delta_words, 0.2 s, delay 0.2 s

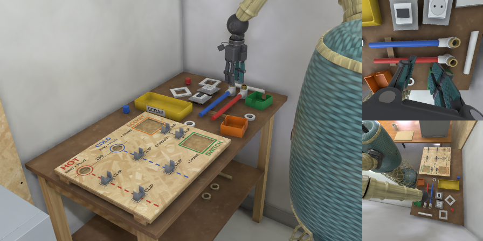R 209 611 1402, -2 100 -3, 80 3 60, 41. Base. Camera 739, -2 50 87, 100 3 0

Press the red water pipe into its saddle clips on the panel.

R right 37 down 1 away 48 tipaway 1 cw 17 tipright 1 B500500500
